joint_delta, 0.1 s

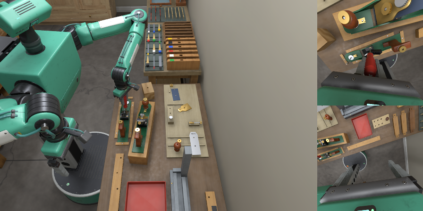R joints 13 119 10 117 126 -97 29, 376 -439 522, 0 0 -100, 0 -100 0, 110. L joints 95 32 -113 132 81 -72 77, 372 95 181, -2 0 -100, -40 -92 1, 27. Torso joints 683. Base. Camera 687 -718 1116, -9 65 -76, 99 12 -1

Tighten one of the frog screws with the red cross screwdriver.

R499501501499501500500500 L511494484502494513223473 B500500500
